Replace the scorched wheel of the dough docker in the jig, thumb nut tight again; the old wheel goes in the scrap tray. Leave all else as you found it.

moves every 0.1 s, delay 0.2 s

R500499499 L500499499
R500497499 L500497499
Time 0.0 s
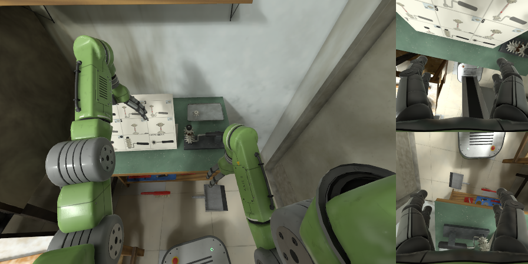C549 R531647316500600500403500477126t518426647i518574647m482574647r482426647e548612246 L429609364500600500597500523126t518574647i518426647m482426647r482574647e440572292

R500492499e500492501 L500491498e500492501
R500484499e500485501 L500483498e500484500
R500476498e500480501 L500476498e500478501
R501475498e500479500 L500475498e500477501
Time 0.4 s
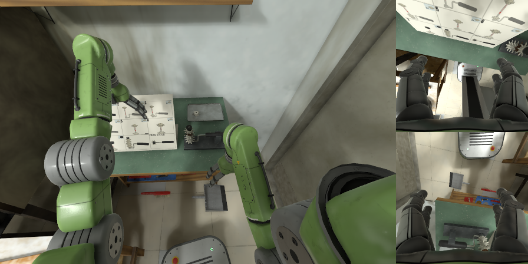C549 R531646316500600500403500477126t518426647i518574647m482574647r482426647e548612246 L429608364500600500597500523126t518574647i518426647m482426647r482574647e440572292

R501476499e500479500 L500475499e500477501
R500477499e500479501 L500477499e500478501
R500476499e500478501 L500477499e500477501
R500477499e500479501 L500478499e500478501
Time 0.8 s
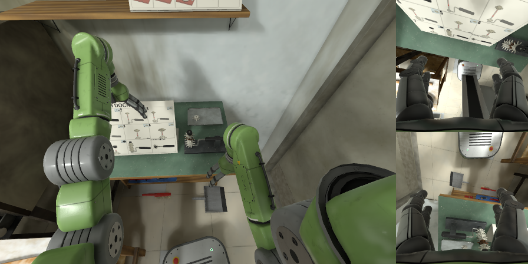C549 R531645316500600501403500477126t518426647i518574647m482574647r482426647e548613246 L429607364500600500597500523126t518574647i518426647m482426647r482574647e440572292

R500480499e500479502 L500480499e500480501
R500486499e500484502 L501486498e500486500
Re500492501 L501493498e500494501
hold
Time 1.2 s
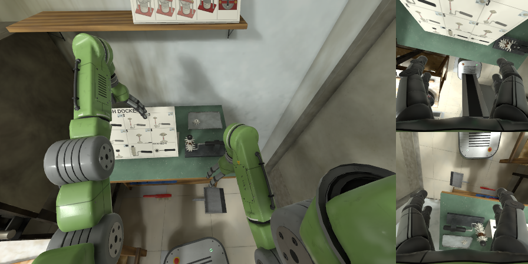C549 R531646316500600500403500477126t518426647i518574647m482574647r482426647e548612246 L429608364500600500597500523126t518574647i518426647m482426647r482574647e440572292

R500499499
hold
hold
R497500509500509500500t500503500i500498500m500498500r500502500 L495505490
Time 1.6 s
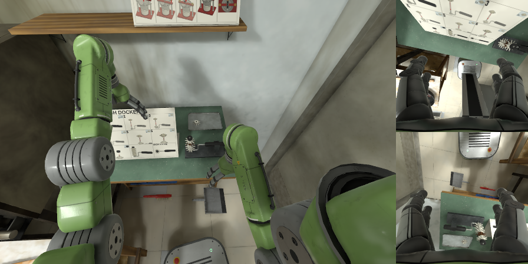C549 R531646316500600500403500477126t518426647i518574647m482574647r482426647e548612246 L429608364500600500597500523126t518574647i518426647m482426647r482574647e440572292

R493501520500518500500t500508500i500492500m500492500r500508500 L490513480
R490501530500526500500t500512500i500488500m500488500r500512500 L487521471
R488501536501532500500t500510500i500489500m500489500r500511500 L487527466
R490501539501536500500t500508500i500489500m500489500r500511500 L491532463
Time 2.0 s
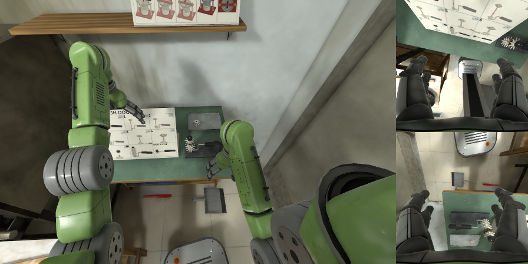C549 R529647322500600500400500495120t518432647i518568647m482568647r482432647e547612251 L426612359500600500597500523126t518574647i518426647m482426647r482574647e439575288

R495501539501537500500t500505500i500491500m500491500r500509500 L496534463
R507502535501536501500t500505500i500496500m500496500r500504500 L502536465
R519502530502536501500t500502500i500500499m500500499r500500499 L506537466
R533501525502536500500t500506501i500485500m500485500r500515500 L508537466
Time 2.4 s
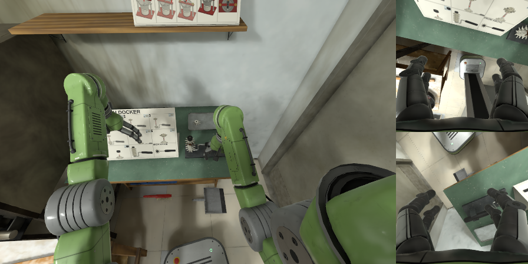C549 R527648339500600499411501546096t518443647i518555647m482555647r482445647e543613268 L423626343500600501597500523126t518574647i518426647m482426647r482574647e440587274

R544501521501537500500t500498500i500499500m500499500r500501500e508500516 L509538466e504519484
R549502517501537500500t500501499i500499500m500499500r500501500e511497513 L509539467
R549502513501536500500i500506500m500506500r500494500 L509538467
R547503507501536499500e512498506 L509538466
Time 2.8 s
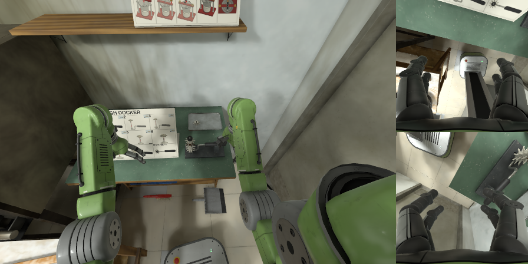C549 R541650350499600499449500586088t518445647i518549647m482549647r482451647e544615277 L426644329500600500597500523126t518574647i518426647m482426647r482574647e443603260

R544501502501537499500t500501500 L508537467
R540503495501536499500e510500499 L507535469
R537502490501536499500 L506531473
R534502485500536499500 L505523479
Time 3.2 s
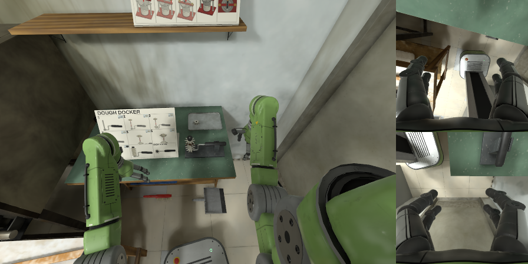C549 R561650353499600500501500600090t518447646i518553647m482553647r482447647e550612281 L429659315500600500597500523126t518574647i518426647m482426647r482574647e447614244

R531502482500535500500e506502490 L503515486
R528503480500534500500e505502488 L501507493
R525502480500532499500
R519502484500525499500
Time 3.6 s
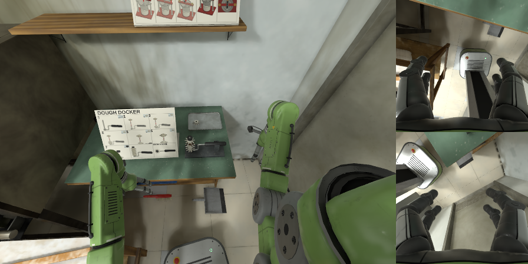C549 R576652347499600500553500585090t518447647i518553647m482553647r482447647e553614278 L431669308500600500597500523126t518574647i518426647m482426647r482574647e449619235

R513501489500516500500
R507500494499508500500
R501499497
hold
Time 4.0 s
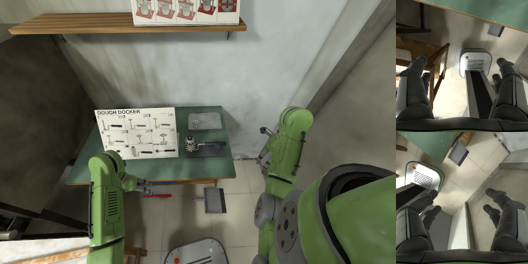C549 R583652341500600501577500563090t518447647i518553647m482553647r482447647e554616274 L431668308500600500597500523126t518574647i518426647m482426647r482574647e449619234

hold
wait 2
R500499498
L500499498
hold
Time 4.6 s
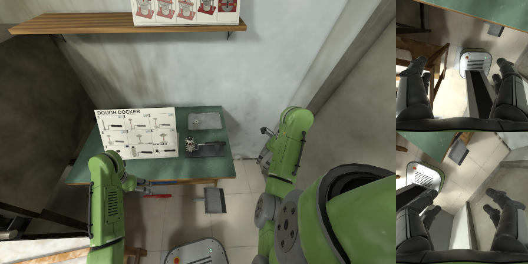C549 R583652341500600500578500563090t518447647i518553647m482553647r482447647e554615274 L431668308500600500597500523126t518574647i518426647m482426647r482574647e449619234

hold
hold
B501500503
L500500499 B504501513
B507503528
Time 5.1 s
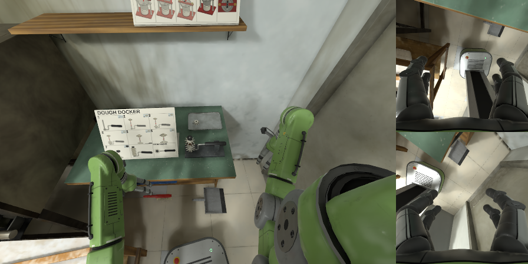C549 R583652340500600500578500563090t518447647i518553647m482553647r482447647e554615274 L431668308500600500597500523126t518574647i518426647m482426647r482574647e449619234

B511504542
B514505553
B516506562
B518507569
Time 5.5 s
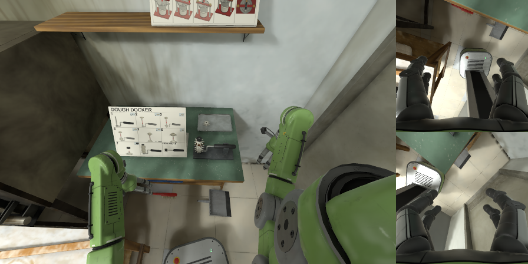C549 R583652341499600500578500563090t518447647i518553647m482553647r482447647e555615273 L430668308500600500597500523126t518574647i518426647m482426647r482574647e449619235

B519507573
B519507572
B518507569
B516506563
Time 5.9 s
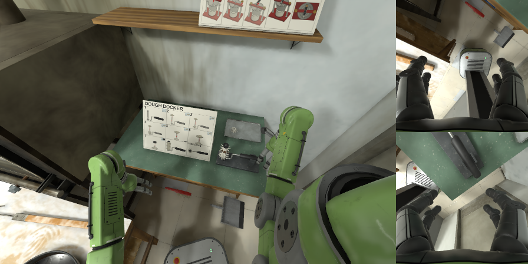C549 R583652340500600500578500563090t518447647i518553647m482553647r482447647e556615271 L431668308500600500597500523126t518574647i518426647m482426647r482574647e450619234

B514505555
B511504543
B508503530
B504502515
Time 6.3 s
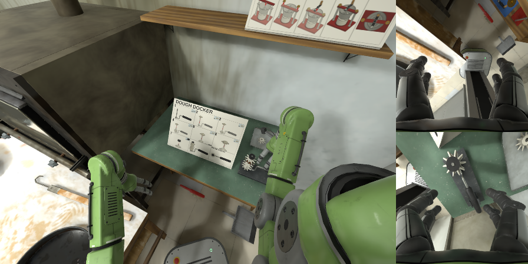C549 R583652340500600500578500563090t518447647i518553647m482553647r482447647e556615272 L431668307500600500597500523126t518574647i518426647m482426647r482574647e450619234

hold
hold
hold
hold
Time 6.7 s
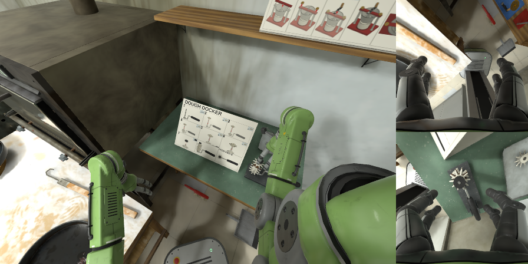C549 R583652340500600500578500563090t518447647i518553647m482553647r482447647e555615273 L431668307500600500597500523126t518574647i518426647m482426647r482574647e450619234

hold
hold
hold
hold
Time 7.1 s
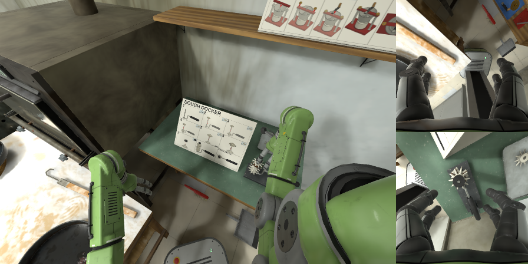C549 R583652341500600500578500563090t518447647i518553647m482553647r482447647e554615274 L431668308500600500597500523126t518574647i518426647m482426647r482574647e449619234

hold
hold
hold
hold
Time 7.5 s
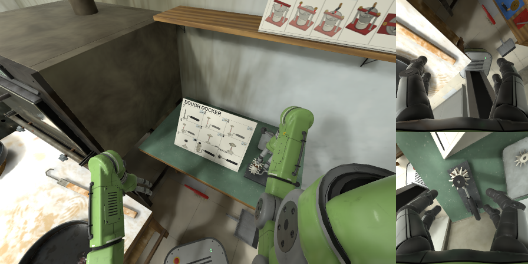C549 R583652340500600500578500563090t518447647i518553647m482553647r482447647e554615274 L431668308500600500597500523126t518574647i518426647m482426647r482574647e449619234

hold
hold
R497509500500495500500t500504500i500499499m500499499r500501499
R494518502500491500500t500509500i500493499m500493499r500507499e497508497
R493520502501491500500t500512500i500489500m500489500r500511500
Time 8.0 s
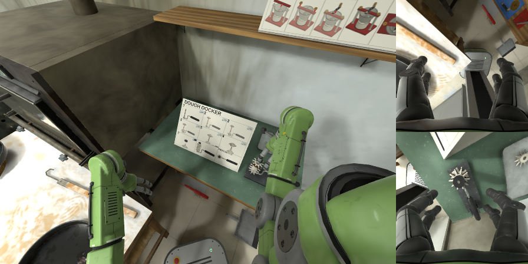C549 R583652340500600500578500563090t518447647i518553647m482553647r482447647e554615274 L431668308500600500597500523126t518574647i518426647m482426647r482574647e449619234

R495519501501493500500i500488500m500488500r500512500
R497516500501496500500t500505500i500488500m500488500r500512500
R499511500t500503500i500488500m500488500r500512500
R500505499t500504500i500488500m500488500r500512500
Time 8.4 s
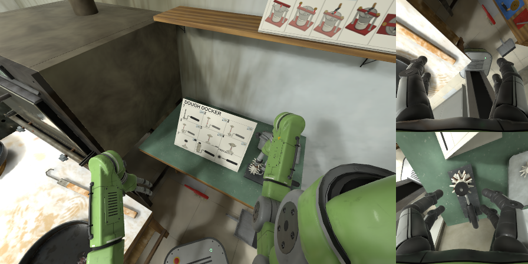C549 R581661342500600500569500572069t518458647i518543647m482543647r482457647e553620273 L431668308500600500597500523126t518574647i518426647m482426647r482574647e449619234

R500501499500500500500t500509500i500488500m500488500r500512500
Rt500512500i500488500m500488500r500512500
Rt500512500i500488500m500488500r500512500
Rt500512500i500489500m500489500r500511500
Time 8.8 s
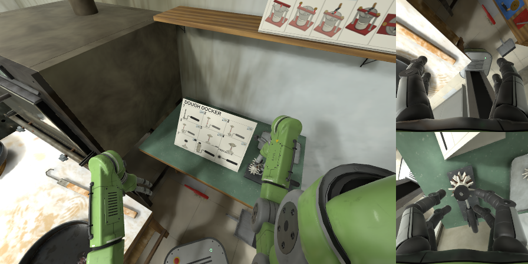C549 R581664342500600500568500573049t518464647i518529647m482529647r482471647e553622273 L431668308500600500597500523126t518574647i518426647m482426647r482574647e449619234

Rt500512500i500495500m500495500r500505500
Rt500505500i500499500
Rt500512495i500479491m500482492r500518492
Rt500523488i500460477m500465480r500535480
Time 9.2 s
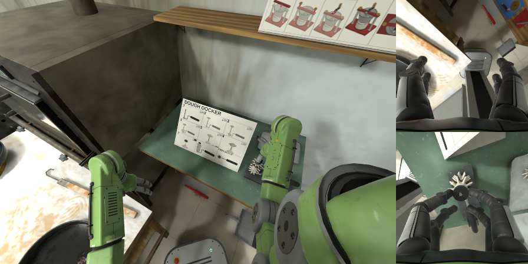C549 R581664342500600500568500573026t518478647i518520647m482517647r482483647e553622273 L431668308500600500597500523126t518574647i518426647m482426647r482574647e449619234

R500500499500499500500t500533480i500450464m500458469r500542469
R501499500500492500500i500453466m500467475r500533475
R501499501500482500500t500535480i500451466m500466475r500534475
R502498503501466500500t500534481
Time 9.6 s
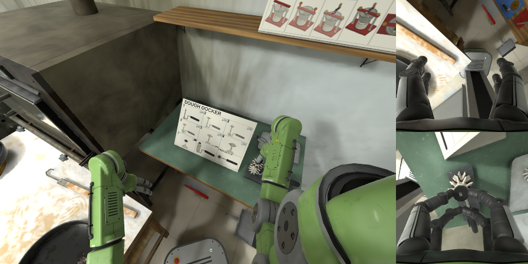C549 R581664342500600500568500573022t518479646i518517646m482505641r482495641e553622273 L431668308500600500597500523126t518574647i518426647m482426647r482574647e449619234

R502498506501452500500
R501498508500445499500
R500498508500444499500
R498498507500443500500
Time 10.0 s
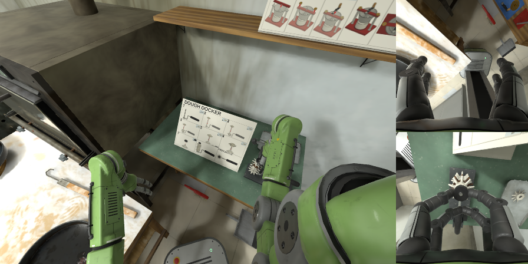C549 R582664344500600500527500596022t520480646i518518646m482505641r482495641e554620274 L431668308500600500597500523126t518574647i518426647m482426647r482574647e449619234

R496498506500444500500
R495498505501444500500
R494498504501444500500
R492499503500444500500e499496502
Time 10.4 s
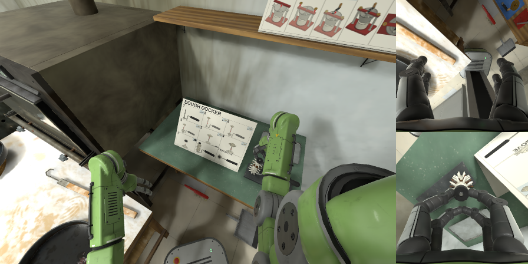C549 R581664347500600500445500584022t519480646i518518646m482505641r482495641e554616276 L431668308500600500597500523126t518574647i518426647m482426647r482574647e449619234

R491499502500444500500e498500502
R491499500500444500500e498500499
R491498498500444500500e497501498
R492498496500444500500e497502496
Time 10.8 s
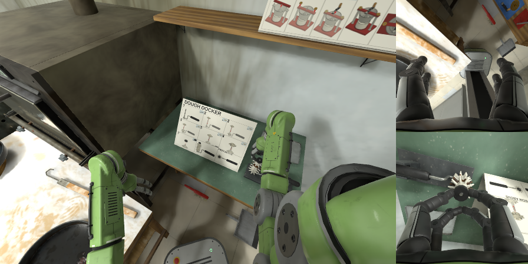C549 R578664349500600500401500514022t519480646i518518646m482505641r482495641e553614277 L431668308500600500597500523126t518574647i518426647m482426647r482574647e449619234

R493499494500444500500e497502495
R494498493500444500500e497501494
R495498492500444499500e497502493
R496499491500444499500e497503493
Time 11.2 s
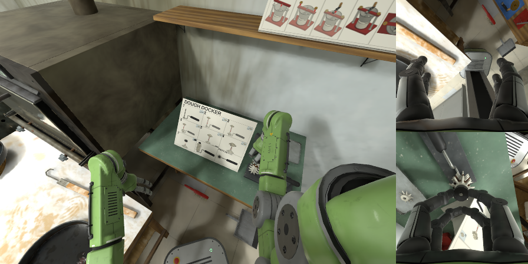C549 R575664348500600500424500435022t519480646i518518646m482505641r482495641e552614275 L431668308500600500597500523126t518574647i518426647m482426647r482574647e449619234

R498499491500443500500e498502493
R500498491500444500500e499501493
R501498491500444500500e499501494
R503498492500444500500e499503495 Le500499500
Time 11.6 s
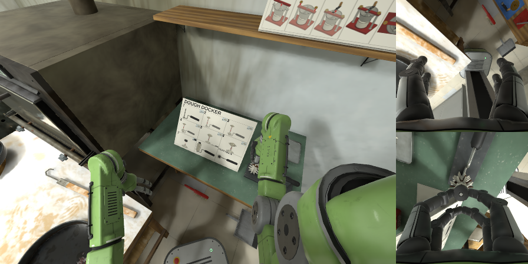C549 R573663345500600500499500400022t519480646i518518646m482505641r482495641e551615272 L431667308500600500597500523126t518574647i518426647m482426647r482574647e449619234

R505498492500444500500e500501496
R506498494500443500500i501451466e500499496
R506499495501447499500t499534481i501451465e500498498
R503499497501467500500i501451465e500499498
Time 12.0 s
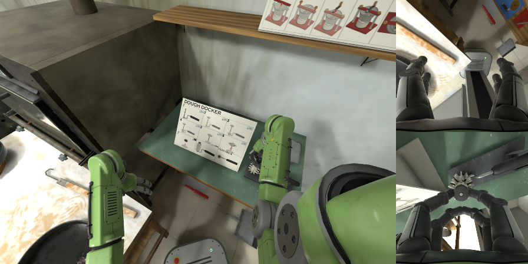C549 R574663342500600500574500433022t519480646i518518646m482505641r482495641e551616270 L431668308500600500597500523126t518574647i518426647m482426647r482574647e449619234

R500498498500488500500i501451465
Ri501451466
Ri501451466
Rt500526487i501460477m500473482r500527482
